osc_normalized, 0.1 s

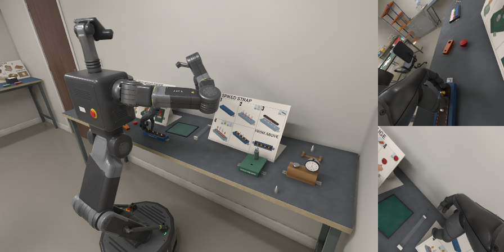R 482 -250 301, 1 0 -100, 97 26 1, 47, tips 15 16 125, 24 78 125, 7 78 125, -10 41 66, -22 40 59. L 301 61 41, 0 0 -100, 54 -84 1, 23, tips 17 -27 124, 24 -65 125, 6 -66 125, -10 -42 59, -22 -40 54. Base. Camera -546 -960 699, 70 55 -45, 59 -80 -7

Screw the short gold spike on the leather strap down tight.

[0.000, 0.000, 0.000, 0.000, 0.000, 0.000, 0.01, 0.000, 0.000, 0.000, 0.000, 0.000, 0.000, 0.000, 0.000, 0.000, 0.000, 0.000, 0.000, 0.000, 0.000, 0.000, 0.000, 0.000, 0.000, 0.003, 0.001, 0.307, 0.54, 0.000, 0.000, 0.000, 0.000, 0.000, 0.000, 0.000, 0.000, 0.000, 0.000, 0.000, 0.000, 0.001, 0.008, 0.006, 0.000, 0.000, 0.000]
